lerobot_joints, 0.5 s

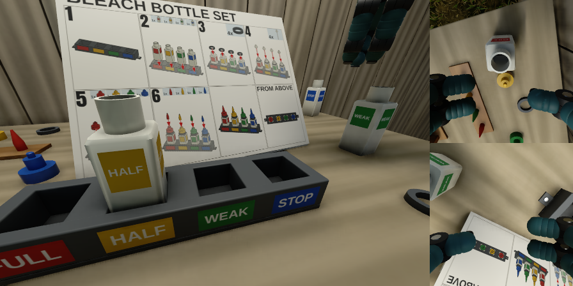R joints 127 81 -86 119 111 -85 -79, 431 -200 158, -3 4 -100, -80 60 5, 44, tips 0 -31 130, 12 30 131, -12 30 131. L joints 115 87 -84 46 -80 101 -19, 526 602 187, -3 0 -100, 100 -7 -3, 44, tips 0 31 129, 12 -30 130, -12 -30 130. Torso joints 390. Base. Head 0 25. Camera 189 0 148, 91 0 -42, 0 -100 0
{"right_j1.pos": 126.7, "right_j2.pos": 80.7, "right_j3.pos": -85.7, "right_j4.pos": 118.9, "right_j5.pos": 111.4, "right_j6.pos": -85.2, "right_j7.pos": -79.1, "right_grip.pos": 35, "right_thumb_x.pos": 0.0, "right_thumb_y.pos": -31.0, "right_thumb_z.pos": 130.0, "right_index_x.pos": 11.5, "right_index_y.pos": 29.6, "right_index_z.pos": 131.0, "right_middle_x.pos": -11.5, "right_middle_y.pos": 30.3, "right_middle_z.pos": 131.1, "left_j1.pos": 114.8, "left_j2.pos": 87.4, "left_j3.pos": -83.7, "left_j4.pos": 45.9, "left_j5.pos": -79.8, "left_j6.pos": 100.8, "left_j7.pos": -19.2, "left_grip.pos": 35, "left_thumb_x.pos": 0.0, "left_thumb_y.pos": 31.5, "left_thumb_z.pos": 129.3, "left_index_x.pos": 11.5, "left_index_y.pos": -29.8, "left_index_z.pos": 130.2, "left_middle_x.pos": -11.5, "left_middle_y.pos": -29.8, "left_middle_z.pos": 130.2, "t1.pos": 389.6, "forward.pos": 0.0, "left.pos": 0.0, "turn_left.pos": 0.0, "pan.pos": 0.0, "tilt.pos": 24.5}

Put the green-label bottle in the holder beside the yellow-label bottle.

{"right_j1.pos": 122.6, "right_j2.pos": 88.0, "right_j3.pos": -85.0, "right_j4.pos": 108.6, "right_j5.pos": 109.5, "right_j6.pos": -89.7, "right_j7.pos": -99.5, "right_grip.pos": 35, "right_thumb_x.pos": 0.0, "right_thumb_y.pos": -30.9, "right_thumb_z.pos": 130.0, "right_index_x.pos": 11.5, "right_index_y.pos": 29.7, "right_index_z.pos": 130.9, "right_middle_x.pos": -11.5, "right_middle_y.pos": 30.4, "right_middle_z.pos": 131.0, "left_j1.pos": 114.9, "left_j2.pos": 87.5, "left_j3.pos": -83.7, "left_j4.pos": 45.8, "left_j5.pos": -79.9, "left_j6.pos": 100.9, "left_j7.pos": -19.2, "left_grip.pos": 35, "left_thumb_x.pos": 0.0, "left_thumb_y.pos": 31.5, "left_thumb_z.pos": 129.2, "left_index_x.pos": 11.5, "left_index_y.pos": -30.1, "left_index_z.pos": 130.3, "left_middle_x.pos": -11.5, "left_middle_y.pos": -30.1, "left_middle_z.pos": 130.3, "t1.pos": 389.0, "forward.pos": 0.0, "left.pos": -0.1, "turn_left.pos": 0.0, "pan.pos": -0.1, "tilt.pos": 24.6}
